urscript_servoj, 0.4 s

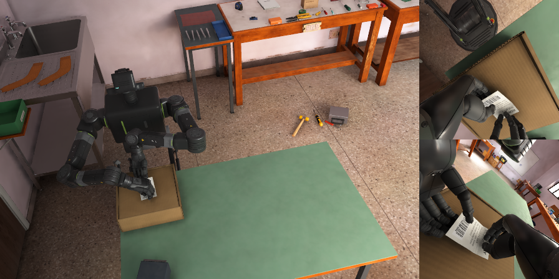R joints 79 24 -59 94 93 -77 -29, 481 11 114, 0 7 -100, -3 100 7, 4, tips 16 38 124, 21 56 125, 4 56 125, -13 57 121, -28 59 109. L joints 103 15 -86 126 73 -98 -63, 401 14 127, 86 6 -50, 49 12 86, 14, tips 14 -35 123, 18 -64 126, 4 -64 126, -13 -71 122, -27 -73 109. Torso joints 191. Base. Camera 1656 236 1499, -73 7 -68, 17 98 -8
servoj([1.3843, 0.4250, -1.0312, 1.6360, 1.6168, -1.3411, -0.5083]) # right
rq_move(245) # right
set_thumb([0.016, 0.038, 0.124]) # right
set_index([0.021, 0.056, 0.125]) # right
set_middle([0.004, 0.056, 0.125]) # right
set_ring([-0.013, 0.057, 0.121]) # right
set_little([-0.028, 0.059, 0.109]) # right
servoj([1.7944, 0.2648, -1.5063, 2.2029, 1.2824, -1.7169, -1.1049]) # left
rq_move(218) # left
set_thumb([0.014, -0.035, 0.123]) # left
set_index([0.018, -0.064, 0.126]) # left
set_middle([0.004, -0.064, 0.126]) # left
set_ring([-0.013, -0.071, 0.122]) # left
set_little([-0.027, -0.073, 0.109]) # left
set_torso([0.191])
set_base([0.000, 0.000, 0.0000])

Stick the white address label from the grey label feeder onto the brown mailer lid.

servoj([1.3786, 0.4271, -1.0331, 1.6357, 1.6140, -1.3382, -0.5126]) # right
rq_move(238) # right
set_thumb([0.014, 0.035, 0.125]) # right
set_index([0.021, 0.057, 0.125]) # right
set_middle([0.004, 0.057, 0.125]) # right
set_little([-0.028, 0.060, 0.109]) # right
servoj([1.8115, 0.2350, -1.4944, 2.2630, 1.3199, -1.7449, -1.0170]) # left
rq_move(216) # left
set_thumb([0.014, -0.033, 0.124]) # left
set_index([0.021, -0.062, 0.126]) # left
set_middle([0.005, -0.061, 0.125]) # left
set_ring([-0.013, -0.065, 0.122]) # left
set_little([-0.028, -0.067, 0.109]) # left
set_base([0.000, 0.000, 0.0002])
